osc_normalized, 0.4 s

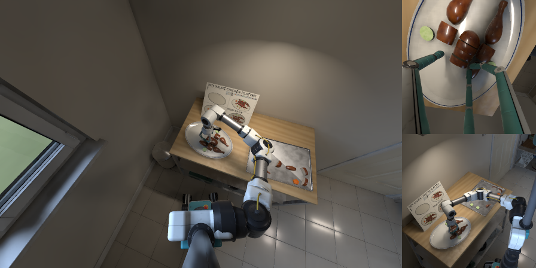R 555 -70 55, 0 0 -100, -78 62 0, 50, tips 0 -76 200, 8 4 200, -8 5 200. Base. Camera 65 -8 1036, 48 -2 -87, -4 -100 0

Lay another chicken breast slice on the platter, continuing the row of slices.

[-0.182, -0.512, 0.105, -0.009, 0.014, -0.464, 0.43, 0.000, 0.000, 0.000, 0.000, 0.000, 0.000, 0.000, 0.000, 0.000, 0.000, 0.000, 0.000]
